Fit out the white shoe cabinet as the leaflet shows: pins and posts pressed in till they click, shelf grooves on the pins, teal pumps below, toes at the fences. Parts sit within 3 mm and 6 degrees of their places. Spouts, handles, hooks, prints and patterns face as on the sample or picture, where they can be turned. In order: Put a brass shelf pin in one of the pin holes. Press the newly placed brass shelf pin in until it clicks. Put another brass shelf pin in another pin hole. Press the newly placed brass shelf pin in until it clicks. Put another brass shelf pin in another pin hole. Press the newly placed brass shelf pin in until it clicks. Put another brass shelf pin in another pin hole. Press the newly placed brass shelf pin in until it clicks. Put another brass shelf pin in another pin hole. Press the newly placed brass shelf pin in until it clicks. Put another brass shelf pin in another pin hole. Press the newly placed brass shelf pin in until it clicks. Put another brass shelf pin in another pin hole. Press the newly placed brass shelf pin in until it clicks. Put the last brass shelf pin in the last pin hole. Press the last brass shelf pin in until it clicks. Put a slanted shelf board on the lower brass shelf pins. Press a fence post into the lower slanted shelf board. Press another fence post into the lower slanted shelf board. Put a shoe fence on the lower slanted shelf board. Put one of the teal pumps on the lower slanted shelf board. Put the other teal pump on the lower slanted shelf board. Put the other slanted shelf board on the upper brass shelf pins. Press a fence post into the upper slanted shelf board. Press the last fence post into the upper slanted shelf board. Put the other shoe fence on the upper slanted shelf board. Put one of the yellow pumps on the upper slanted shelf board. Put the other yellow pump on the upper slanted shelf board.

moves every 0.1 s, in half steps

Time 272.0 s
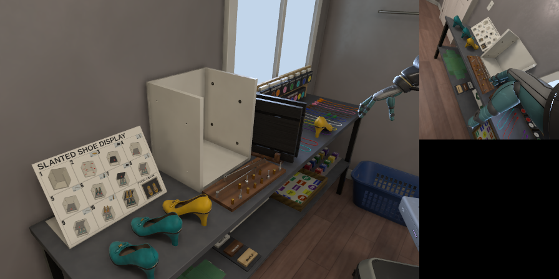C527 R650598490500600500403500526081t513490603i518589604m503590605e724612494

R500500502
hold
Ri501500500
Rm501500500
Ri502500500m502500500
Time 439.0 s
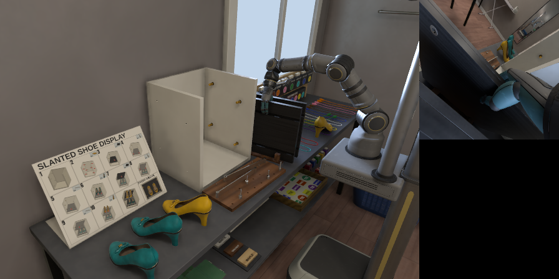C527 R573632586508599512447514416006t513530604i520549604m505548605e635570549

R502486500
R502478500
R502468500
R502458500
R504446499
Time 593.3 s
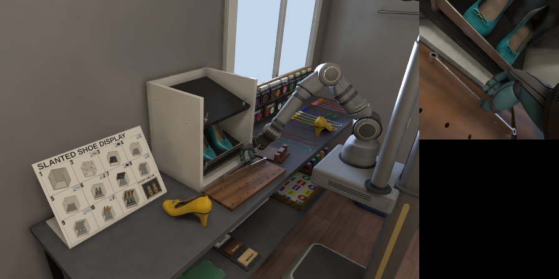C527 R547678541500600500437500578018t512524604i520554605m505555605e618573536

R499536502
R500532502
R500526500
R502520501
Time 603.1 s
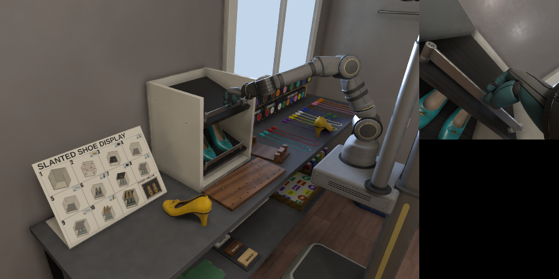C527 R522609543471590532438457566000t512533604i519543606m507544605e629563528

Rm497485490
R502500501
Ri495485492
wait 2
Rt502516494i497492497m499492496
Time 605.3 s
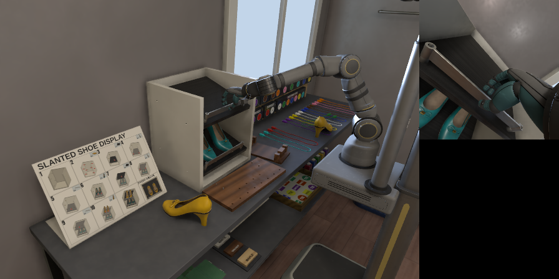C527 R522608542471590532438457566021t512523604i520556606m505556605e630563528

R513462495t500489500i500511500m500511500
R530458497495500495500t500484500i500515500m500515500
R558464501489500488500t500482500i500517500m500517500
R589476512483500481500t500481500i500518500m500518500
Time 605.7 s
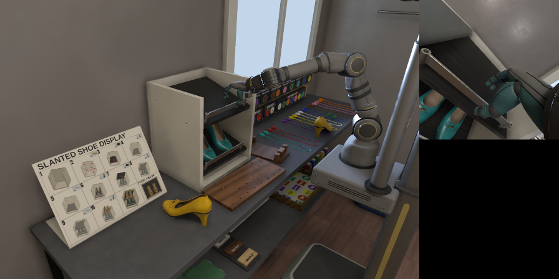C527 R528603542474592529437461567056t512505605i520574606m505574606e634561527

R617494524480500476500
R631510535478500474500
R638522546477498472500
R637528559478498476500
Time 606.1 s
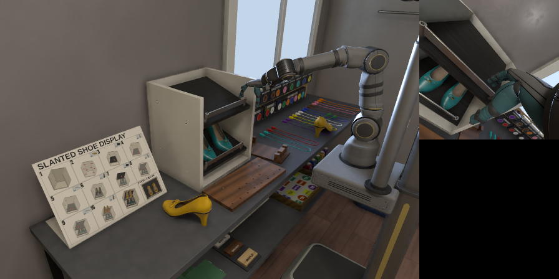C527 R548604546487597519432477570076t512495604i520584606m505584605e650556522

R633530570479496480500
R628530581482496486500
R622530591487496489500
R617530598490494492500
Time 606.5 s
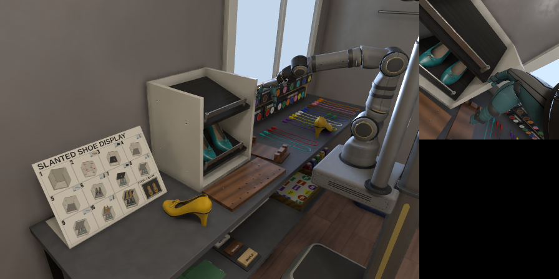C527 R568609558494599510429489570077t512495604i520584606m505584605e664555514

R613530605493494496500
R609530608493492497500
R606530611
R604532611496494499500
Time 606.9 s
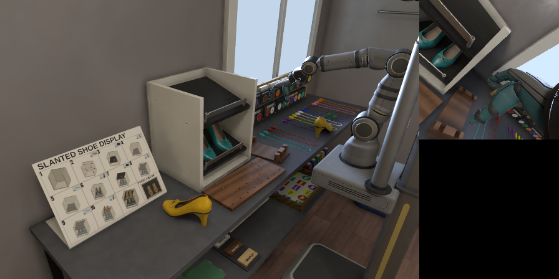C527 R584614575495600506427492567077t512495604i520584606m505584605e671556512

R602534614496494499500
R601536616
R601538616495496497500
R601540616495500495500
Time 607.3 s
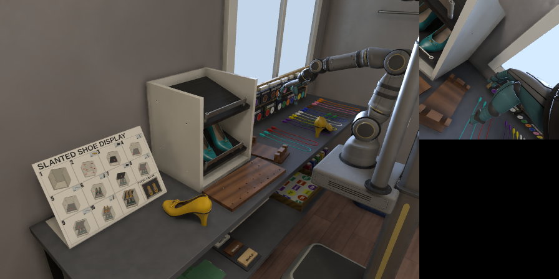C527 R600619592495600503425494566077t512495604i520584606m505584605e673556516

R600542614494500493500
R602544612494502493500
R603548607494504491500
R605550605494506491500
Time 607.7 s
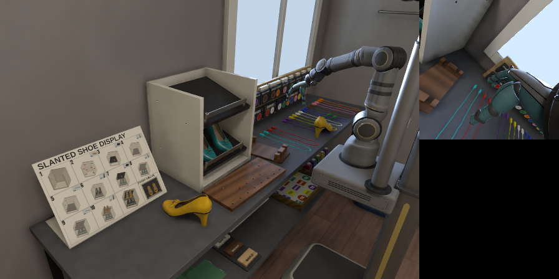C527 R616627609498600498426500567077t512495604i520584606m505584605e667555524

R606552603494506491500
R607552600494504493500
R611552599497502495500
R613552597
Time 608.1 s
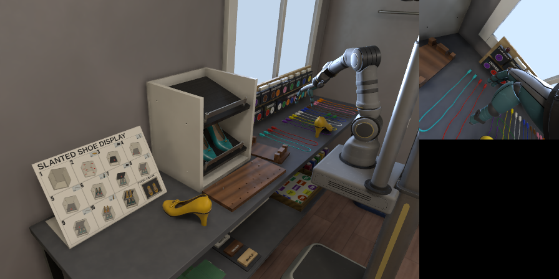C527 R632634624502600495427505568077t512495604i520584606m505584605e651557536

R616552592
R617552590
R619552587502498501500
R618552583504498501500
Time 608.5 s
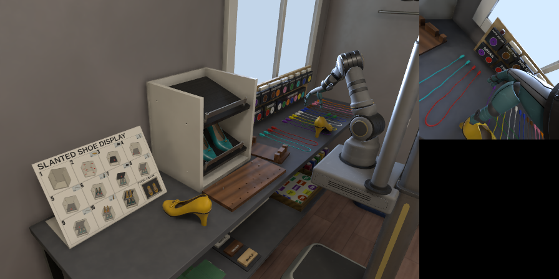C527 R650642638502600495427505568077t512495604i520584606m505584605e646565553

R620552583507496503500
R615552578507496503500
R607550570507496503500
R589546557505496503500e551572568
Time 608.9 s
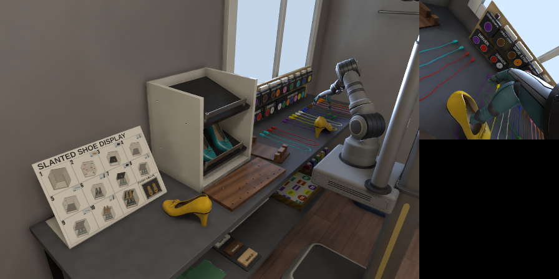C527 R668650650501600498425502566077t512495604i520584606m505584605e653577569

R568540544505498503500
R546534530
R529532520
R515524511
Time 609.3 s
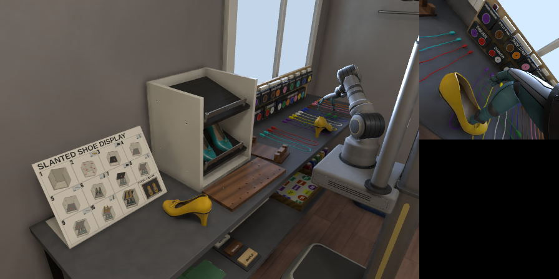C527 R675656655500600499425500566077t512495604i520584606m505584605e659585576

R505516505
hold
R500502500
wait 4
R498500499
hold
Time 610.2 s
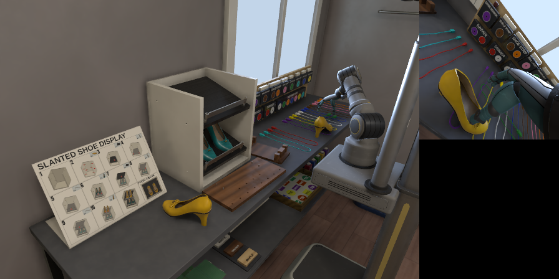C527 R676657655500600500425500566077t512495604i520584606m505584605e660586577

hold
hold
hold
R498508500
R496518501
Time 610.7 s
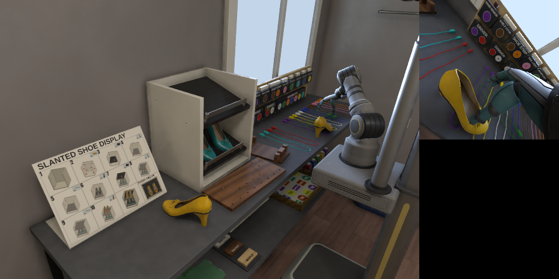C527 R676658655500600500425500566077t512495604i520584606m505584605e660586577

R496532501
R496542501500502500500
R496556501
R494568499502502500500
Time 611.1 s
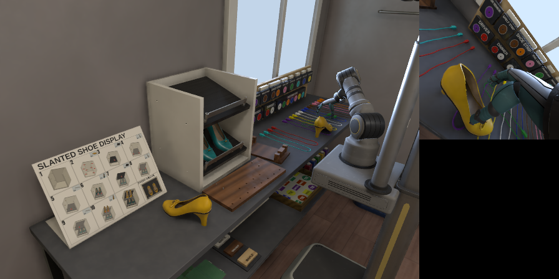C527 R675665655500600500425500567077t512495604i520584606m505584605e660588578

R496572501
R498568500t501503500i500498500m500498500
R498556500t501505500i500496500m500495500
R500544500t500505500
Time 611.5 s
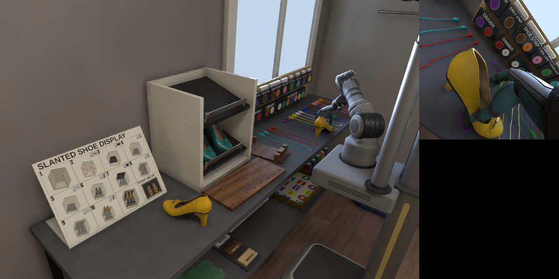C527 R675675655500600500426500567070t513498605i520580606m505581605e660592580

R500534500t500505500i500497500m500495500
R498524500t500505500i500497500m500495500
R498516500t500505500i500497500m500495500
Rt500505500i500497500m500495500
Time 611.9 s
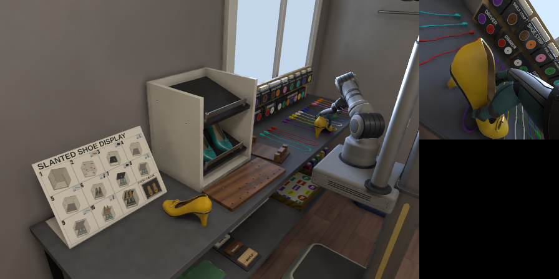C527 R675679655500600500426500567060t513503604i520577606m505575605e661595581

Rt499500500i500497500m500495500
Rt500499500i500497500m500500499
Ri500497500
Ri500497500m500501500
Ri500497500
Ri500501500
Rt500511500i500497500m500495500
Rt501522499i499492500m500490499
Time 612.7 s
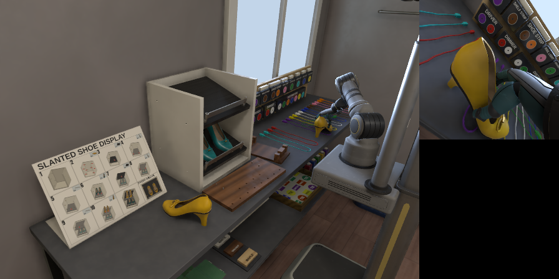C527 R675679655500600500426500567056t513505605i520573606m505574605e661595581

Rt502529496i499487499m500486498
R500500500i499487499
Rt502527495i499485498m500484497
Rt501526495i499485498
R500498500
R500490500m499486497
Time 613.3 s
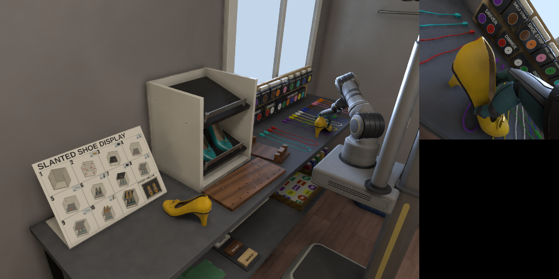C527 R675679655500600500426500567049t513509605i520570605m506571605e661595581

R500480498e491492498
R498466499
R498452499
R495434495500502502500
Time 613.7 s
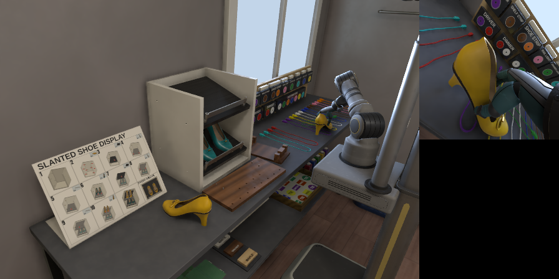C527 R675674655500600500426500567049t513509604i520570605m505571605e660593580

R493414489500504502500
R487392478500506502500
R481376470501508504500
R477366462499510504500
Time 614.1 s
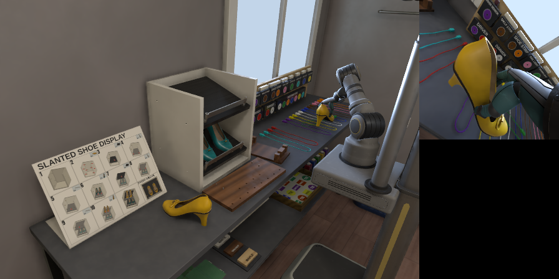C527 R673658652499600501428498569049t513509604i520570605m505571605e658584575

R474360461499512504500e474420430
R475358463499512504500e475428428
R475356465499510502500
R475356465499510502500
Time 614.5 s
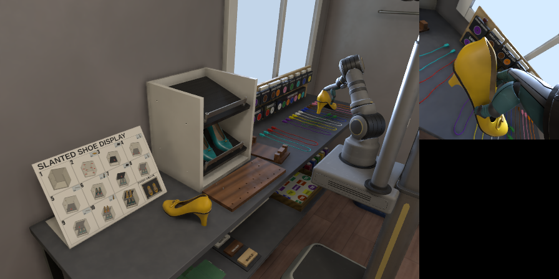C527 R669637646497600501432497574049t513509604i520570605m505571605e654572564

R477356464499510502500
R477356462500510502500
R477358462500512502500
R477362464499514502500
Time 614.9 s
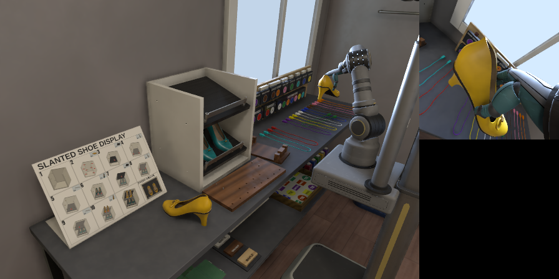C527 R665615641496600501437497577049t513509604i520570605m505571605e654563553

R478372468499514502500
R482390473499514502500
R485410479499512502500
R488430484499510502500
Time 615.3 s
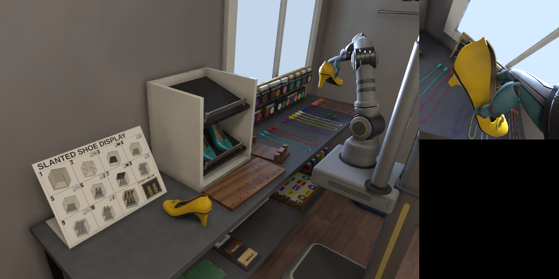C527 R663598636495600501443497582049t513509604i520570605m505571605e655559544

R491446490500508502500
R492464494500506500500
hold
hold
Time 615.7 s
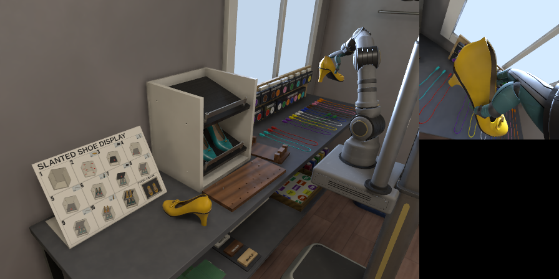C527 R662592635495600501445496584049t513509604i520570605m505571605e655558542

hold
hold
hold
B501505500
B503514500
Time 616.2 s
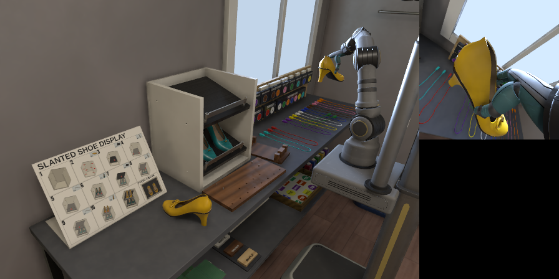C527 R661592635495600501445497584049t513509604i520570605m505571605e655558542

R498498499 B505526500
B507536500
B509546500
B510553501
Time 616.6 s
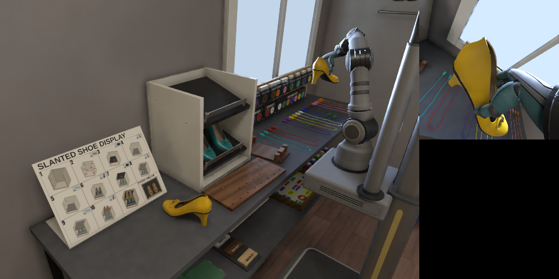C527 R648592625495600501445497584049t513509604i520570605m505571605e644558533

B511560501
B513564501
B514568500
B514570500
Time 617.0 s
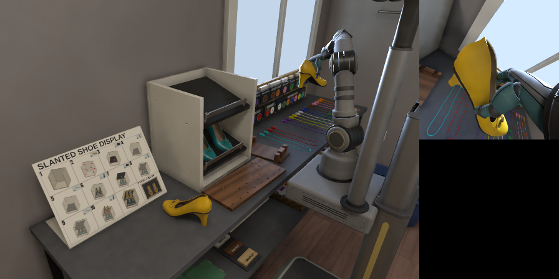C527 R626592608495600501445497584049t513509604i520570605m505571605e623558517

B513570500
B513567501
B512563501
B511558500
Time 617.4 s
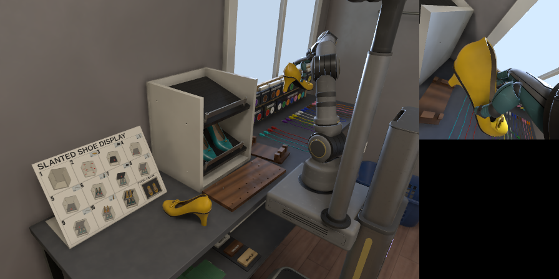C527 R604592591495600501445497583049t513509604i520570605m505571605e600558500

B510551500
B508542500
B506533500
B504523500
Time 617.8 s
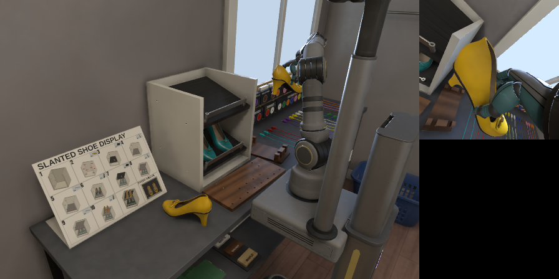C527 R590592580495600501445497584049t513509604i520570605m505571605e585558488

Rt500525495 B503512500
hold
hold
hold
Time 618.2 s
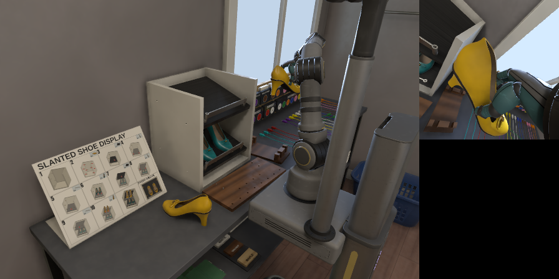C527 R589592580495600501445497584049t511509604i520570605m505571605e583558486

hold
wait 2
R500496500
R498488499500502500500
R495478497500506502500
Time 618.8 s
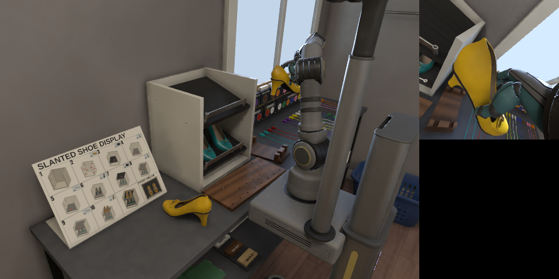C527 R589592580495600501445497584049t511509604i520570605m505571605e583558486

R491464496499512502500
R488450493499516504500
R479430488499524506500
R468414487498532509500t503525495
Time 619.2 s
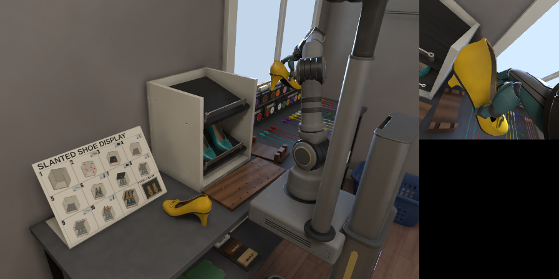C527 R587586579493600500452496588049t511509604i520570605m505571605e583558484

R451402485498540509500
R437400486496546511500
R419410488496550511500
R407424489494552512500
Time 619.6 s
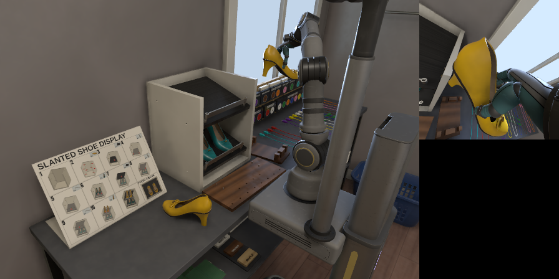C527 R579571576488599501473496596049t512509604i520570605m505571605e583557481

R391444490494554512500
R379462491494554510500
R366480488496554509500
R356494482496554509500
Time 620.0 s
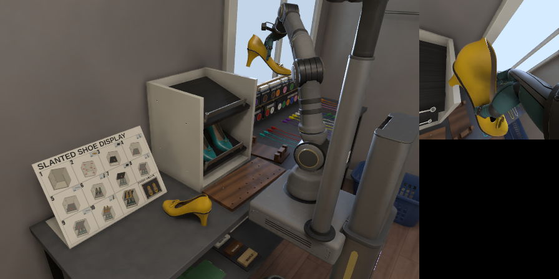C527 R561564575484599502501498600049t512509604i520570605m505571605e578557480

R352506471498554509500e433514487
R352516463500554508500
R355528466504552507500
R357540478506552507500
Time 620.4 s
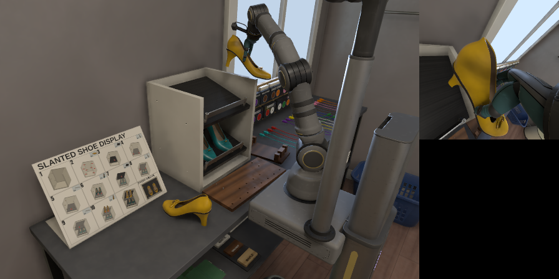C527 R538566570481598507530499595049t512509604i520570605m505571605e567559478

R362554499506552509500
R369566520505552511500
R385572535505546511500
R404572539502540510500
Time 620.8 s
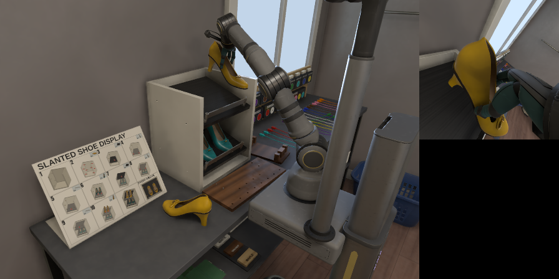C527 R517574571479597515555499584049t512509604i520570605m505571605e553569483

R432564534502528508500
R454556525501518504500
R473544517
R484532510500504502500
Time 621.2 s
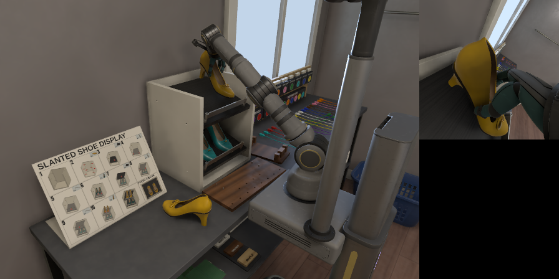C527 R508584576479596519565499576049t512509604i520570605m505571605e547578492

R493520506
hold
hold
hold
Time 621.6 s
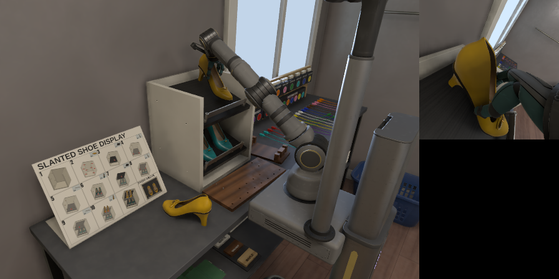C527 R507587577478596519566500576049t512509604i520570605m505571605e546578492

hold
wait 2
R502498501
hold
hold
